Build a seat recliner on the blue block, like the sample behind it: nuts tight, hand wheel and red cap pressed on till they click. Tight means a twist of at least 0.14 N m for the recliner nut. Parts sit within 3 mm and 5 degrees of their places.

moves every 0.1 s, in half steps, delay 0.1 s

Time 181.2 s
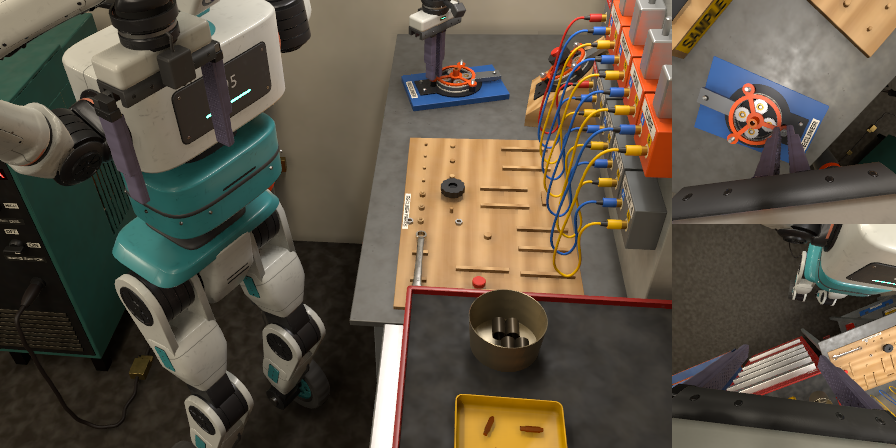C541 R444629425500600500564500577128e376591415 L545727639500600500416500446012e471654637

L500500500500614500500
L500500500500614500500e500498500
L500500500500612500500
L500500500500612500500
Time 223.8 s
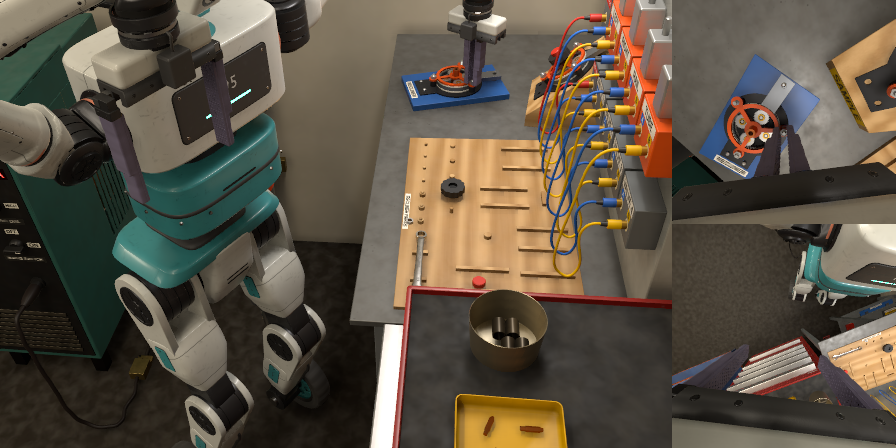C541 R444629425500600500564500577128e376591415 L568727630500600500573500432012e494649632

hold
L500500500500494500500
hold
hold
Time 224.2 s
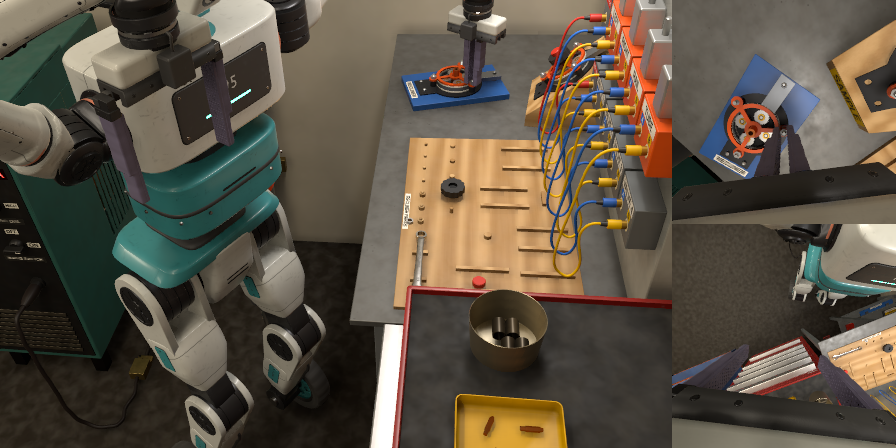C541 R444629425500600500564500577128e376591415 L568727630500600500576500435012e494649632

L500500500500506500500
L500500500500512500500
hold
hold
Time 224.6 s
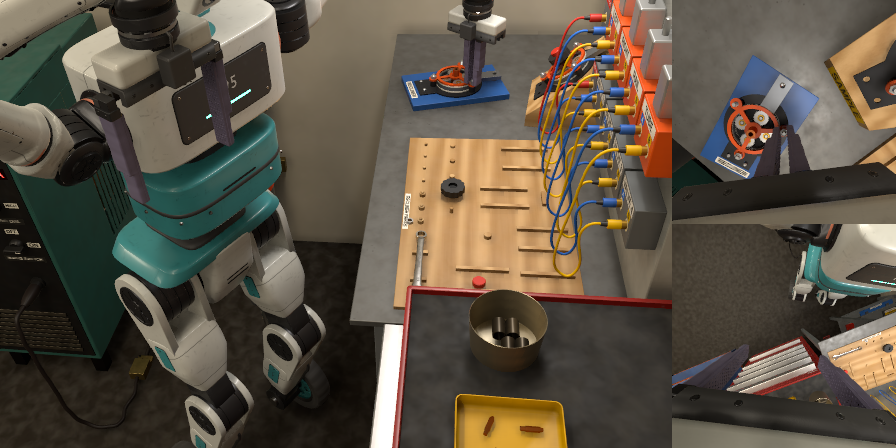C541 R444629425500600500564500577128e376591415 L568727630500600500573500432012e494649632

hold
L500500500500502500510
L500500500500502500509
hold
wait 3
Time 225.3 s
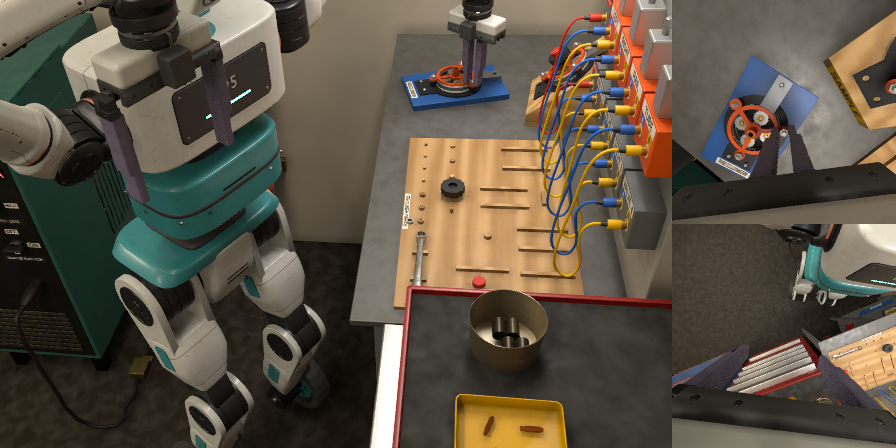C541 R444629425500600500564500577128e376591415 L568727630500600500573500432021e494649632

hold
hold
L497486493500490500500
L492472483500480500500
L480472458500472500500
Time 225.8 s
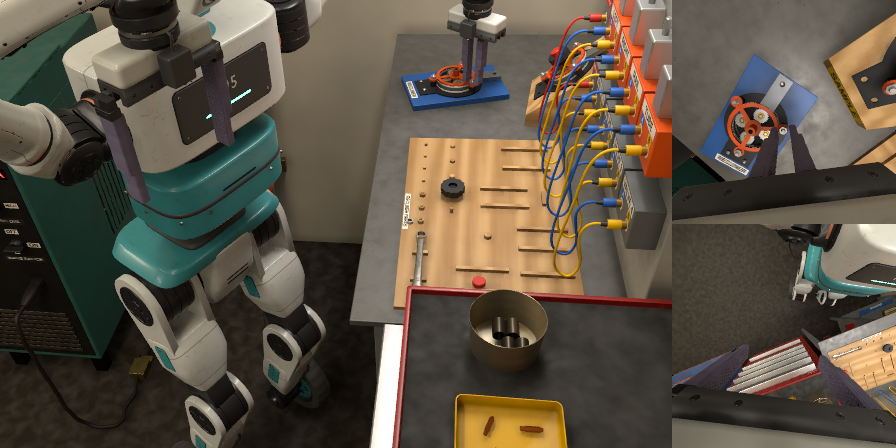C541 R444629425500600500564500577128e376591415 L567724628500600500578500437021e493648633

L469480431500468500500
L463490415500468500500e485506504
L458496407499470502500
L458500405499468502500
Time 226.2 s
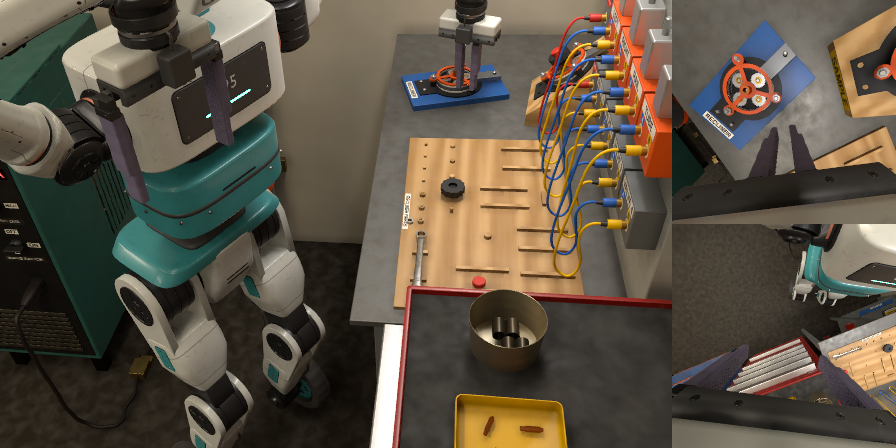C541 R444629425500600500564500577128e376591415 L561721613500600501589500455021e489648634

L458500405499464502500
L459500403499464502500
L458500405499464502500e519504493
L458500405497464501500e527504489
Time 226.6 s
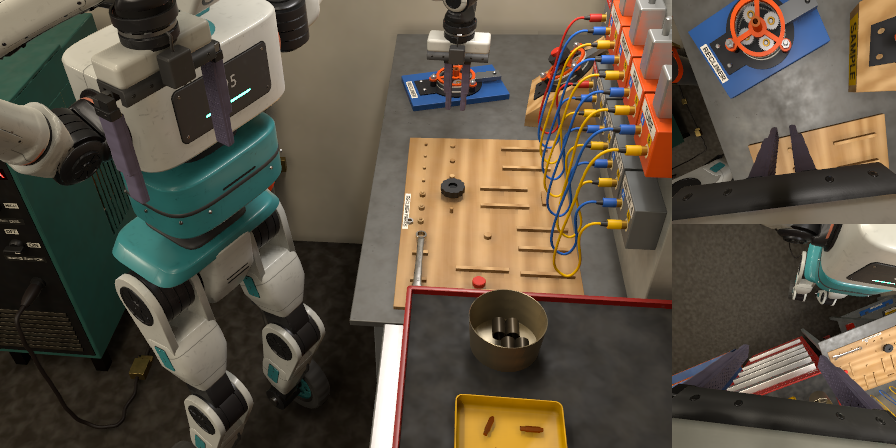C541 R444629425500600500564500577128e376590415 L552721591500600501598500480021e490648634

L458500405497464501500e534500484
L458502405499464502500e544500481
L458502405499462502500e550502476
L458500405499462502500
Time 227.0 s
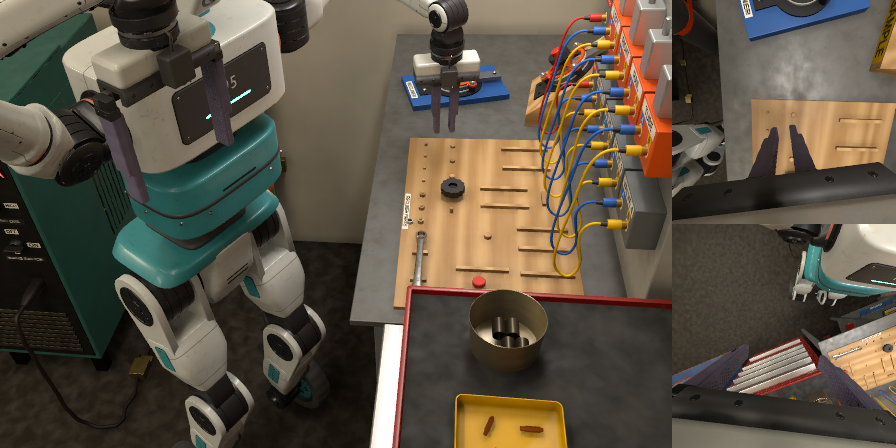C541 R444629425500600500564500577128e376591415 L543721570500600501600500508021e497648631

L458500405500464500500
L458502405498464499500
L459500406497464501500
L457500406499464502500
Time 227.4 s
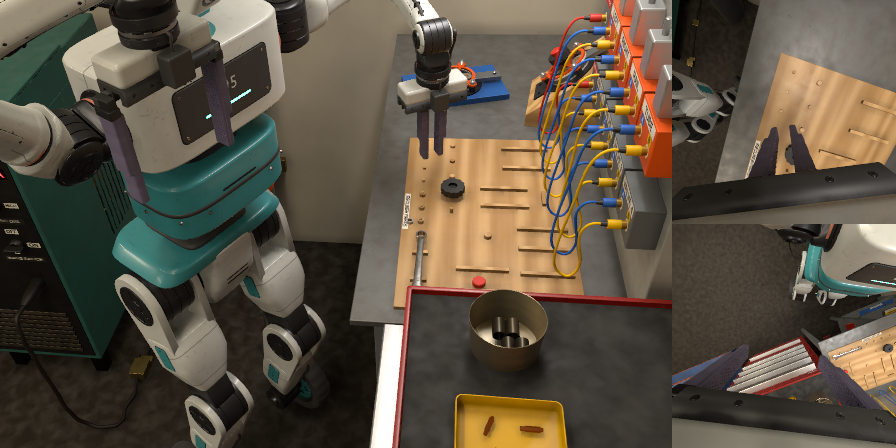C541 R444629425500600500564500577128e376591415 L534721548501600501594499535021e512647622

L457502406499466502500
L459508406497466501500
L460514409497466501500e563498405
L466522425499466502500
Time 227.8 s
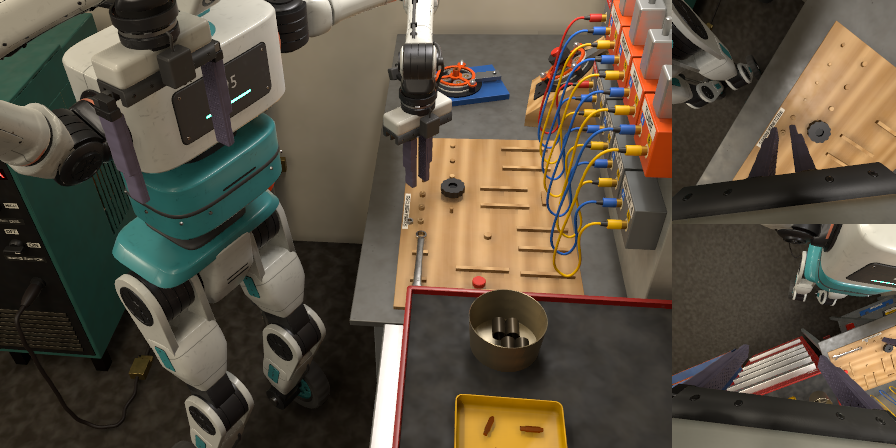C541 R444629425500600500564500577128e376591415 L524723525500600501579499561021e533647598

L474530442499464502500
L483536465498468499500
L492532483498474499500
L497518493497486501500
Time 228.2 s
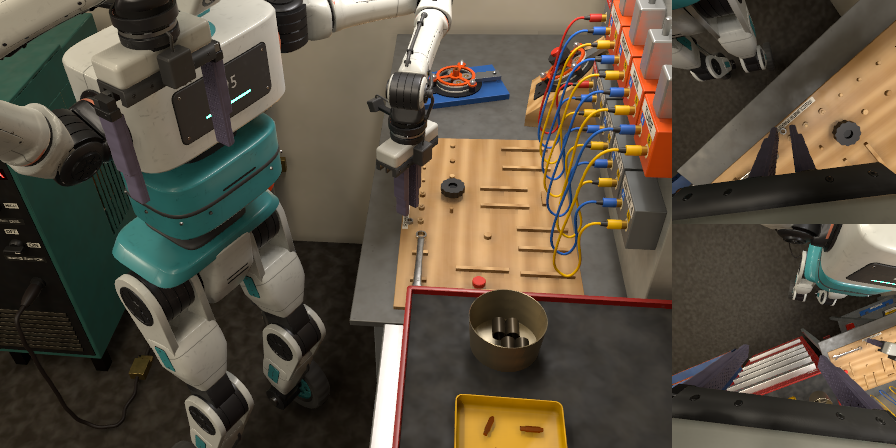C541 R444629425500600500564500577128e376591415 L520729516500600501565499576021e538649588

hold
hold
L500500500500500500500
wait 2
L502510501
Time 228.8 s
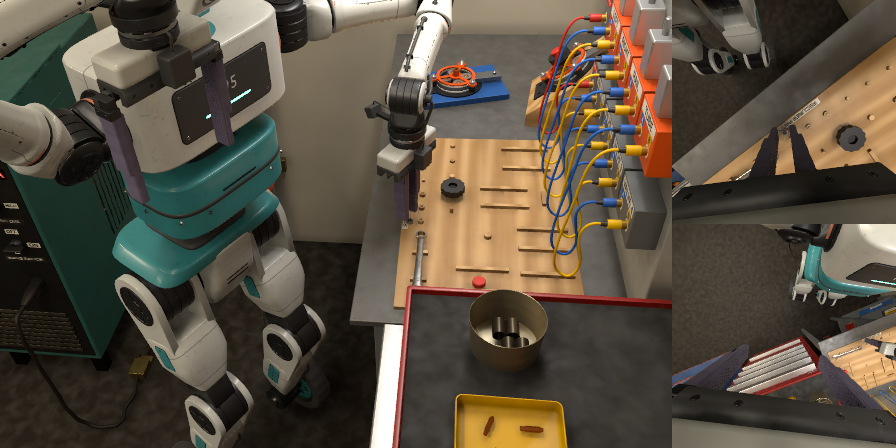C541 R444629425500600500564500577128e376591415 L520731516500600500561500579021e538650587

L502520501
L502522501
L500518500
L500510500
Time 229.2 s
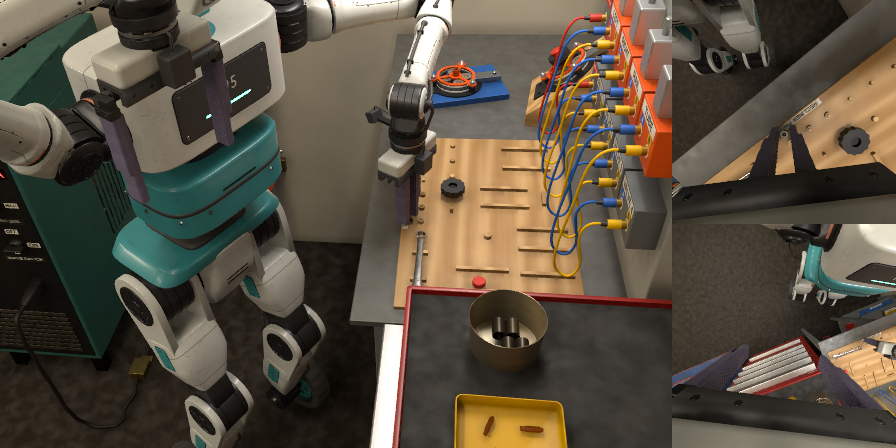C541 R444629425500600500564500577128e376591415 L520735516500600500561500579021e538652587

L500504500
hold
L500500500500502500479
hold
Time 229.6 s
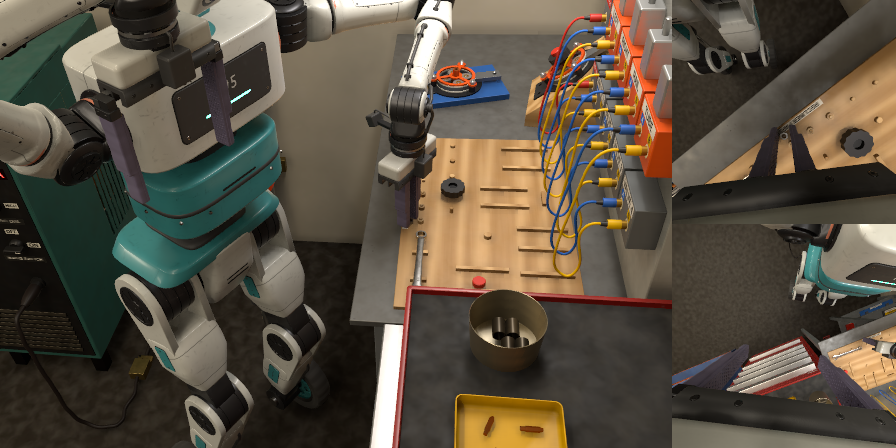C541 R444629425500600500564500577128e376591415 L520736516500600500561500579021e538652587

L500500500500500500500
hold
hold
hold
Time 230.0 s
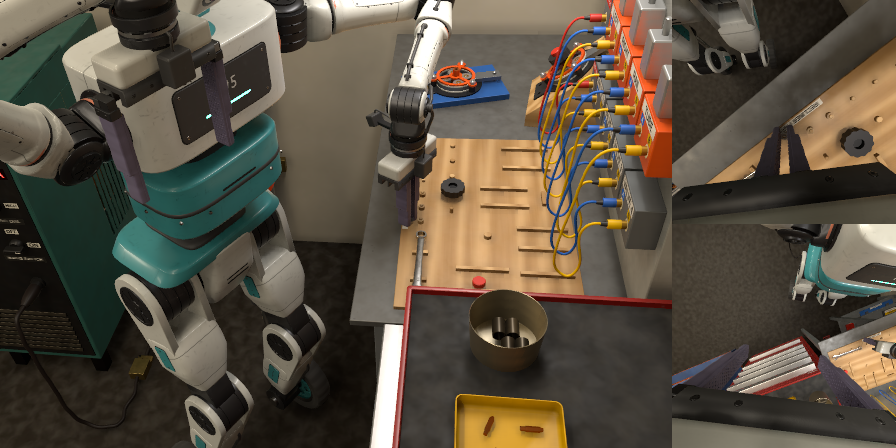C541 R444629425500600500564500577128e376591415 L520736516500600500562500579012e538652587

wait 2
L502476504500486500500
L503452509500472500500
L507446522500466500500
L511452534500464500500
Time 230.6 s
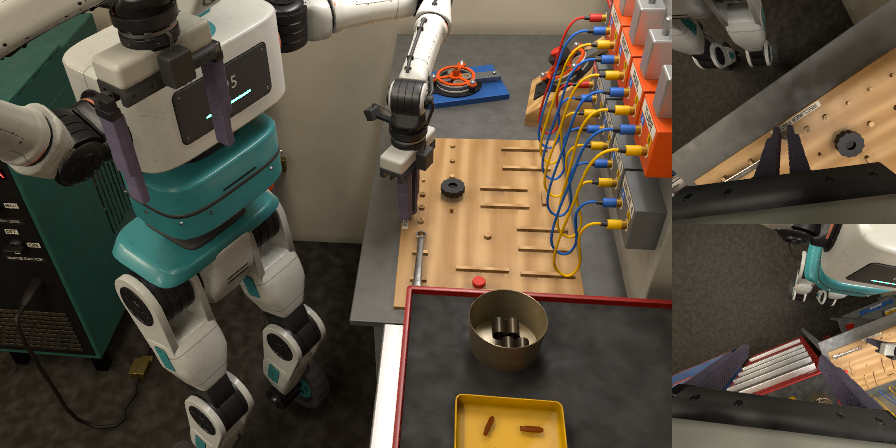C541 R444629425500600500564500577128e376591415 L520729517500600500550500586012e536650591

L517460550502464501500
L523470563502464501500
L527480575500464500500
L531488588500464500500
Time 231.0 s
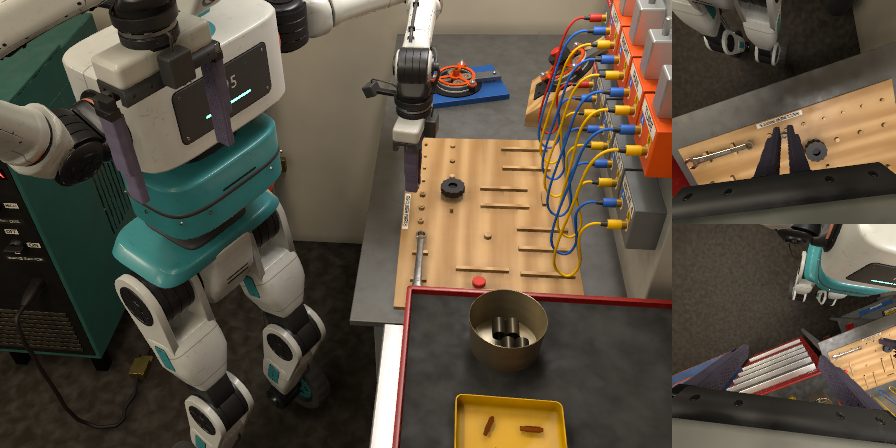C541 R444629425500600500564500577128e376591415 L525721530500600500524500597012e527647607

L531494590503464499500
L531498590503462499500
L531500590502462501500e422502563
Re502502501 L531500590500464500500e423508554
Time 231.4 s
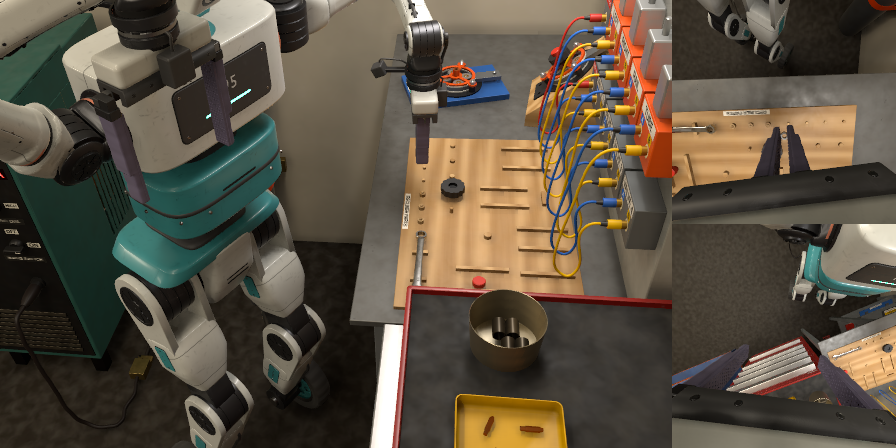C541 R444629425500600500564500577128e376591415 L531719550500600500495500600012e509647624

L532500589501464498500e427504545
L531500588503464499500e432504537
L529500589503462499500
L532500589501462498500
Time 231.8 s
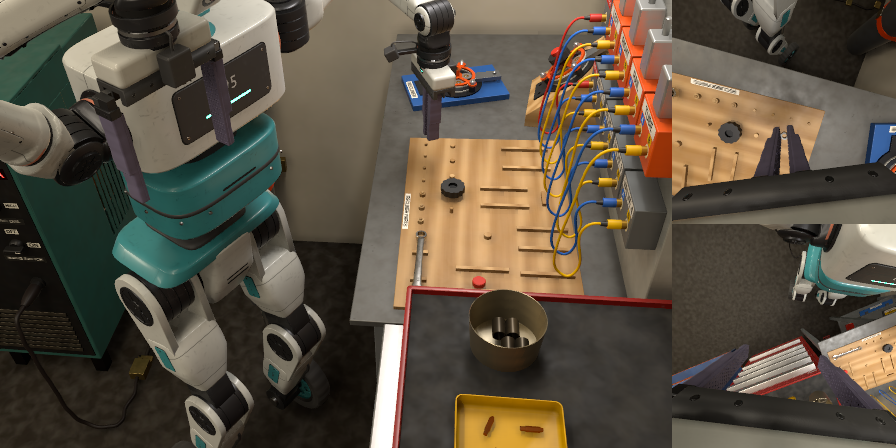C541 R444629425500600500564500577128e376591415 L537719567499600500471500596012e497648631

L532500589501464498500
L529500589502464501500e461504512
L529500589502464501500e467506509
L532500589501464498500e474500507
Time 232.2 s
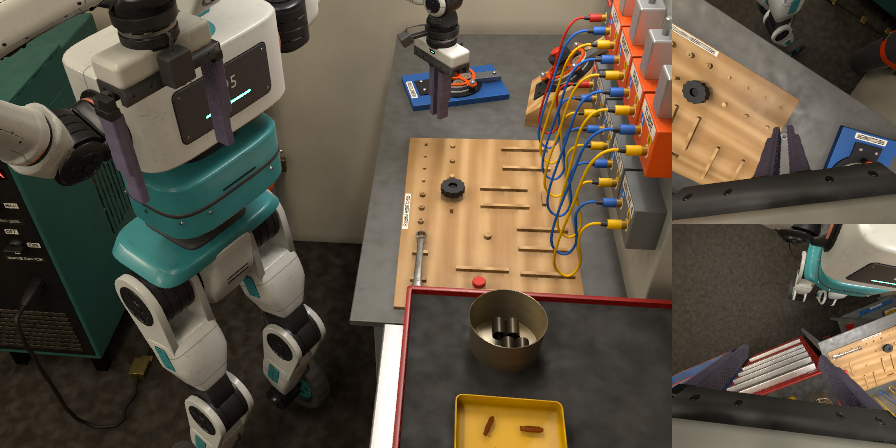C541 R444629425500600500564500577128e376591415 L543719588499600500445500583012e485649635

L532500589501462498500e477500506
L531500588503462499500e489504502
L531500588503464499500
L532500589501464498500
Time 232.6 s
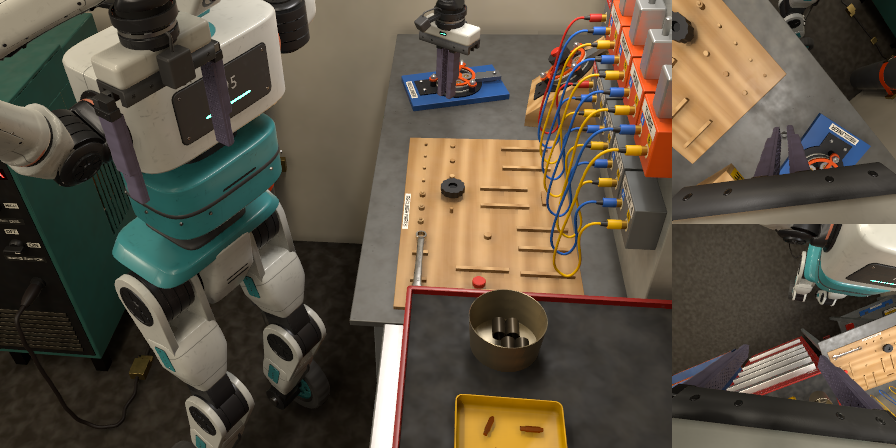C541 R444629425500600500564500577128e376591415 L551719610499600500421499561012e481649636

L531498590501464498500
L531500590503464499500
L533502594503468499500e521504494
L536502598503470499500
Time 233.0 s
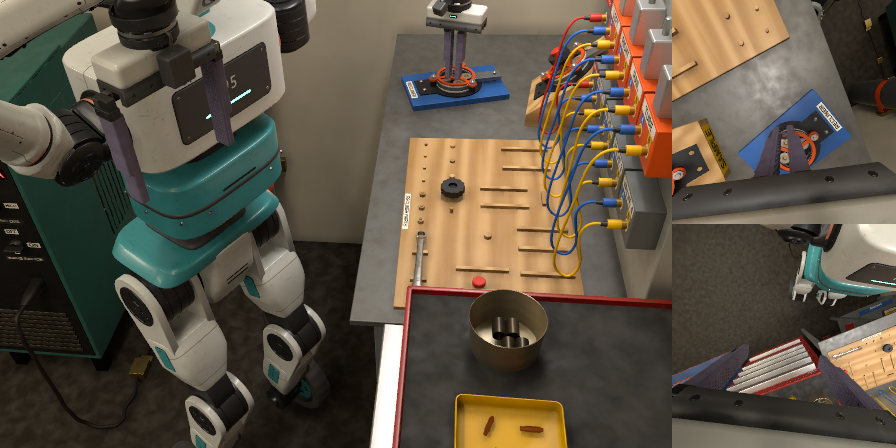C541 R444629425500600500564500577128e376591415 L556719628499600499408499540012e482648636

L533506591501468498500
L529512579504466498500
L521516555504464498500
L513518530503468499500
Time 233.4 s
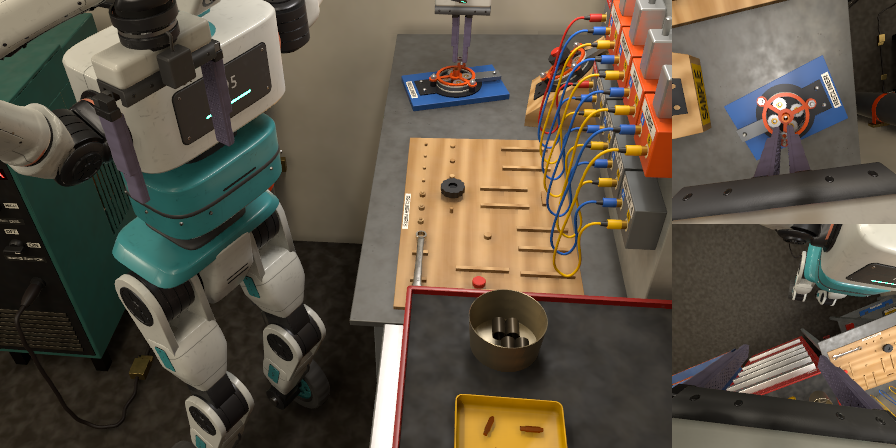C541 R444629425500600500564500577128e376591415 L563721648499600500401499516012e490649634

L508512513501480498500
hold
hold
hold
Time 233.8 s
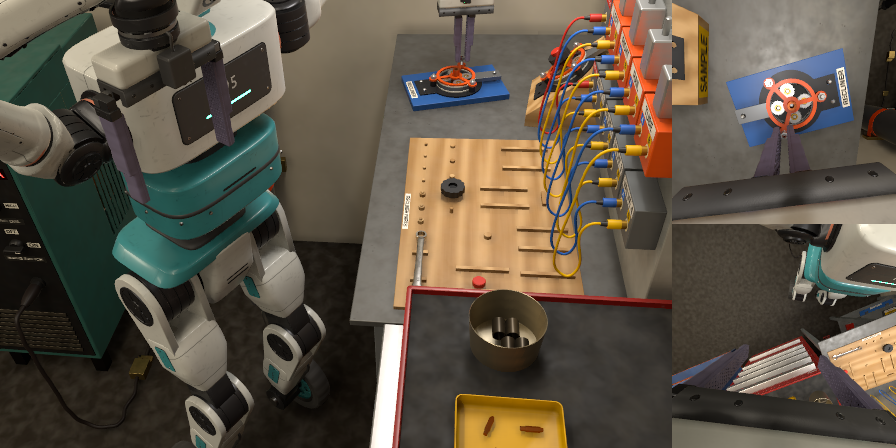C541 R444629425500600500564500577128e376591415 L565723652500600500400500500012e492649633

L500500500
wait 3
L501502503
L501506503
L502508501
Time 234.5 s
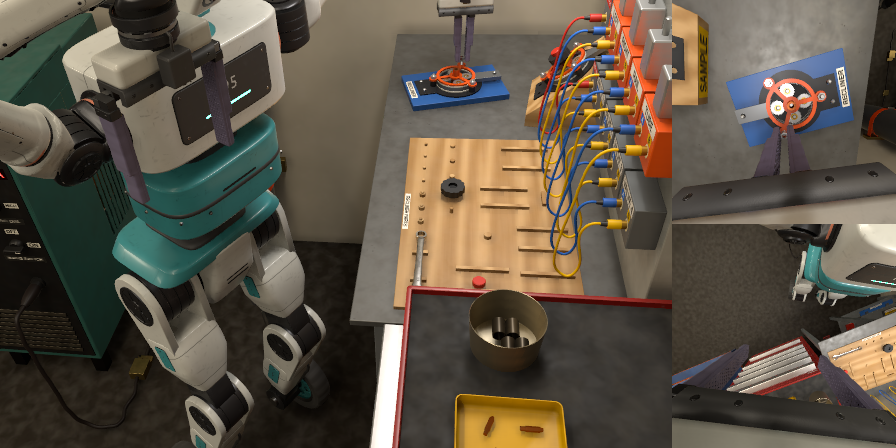C541 R444629425500600500564500577128e376591415 L565724653500600500400500500012e492649633

L500508500
L500508500
L500508500
L500508500
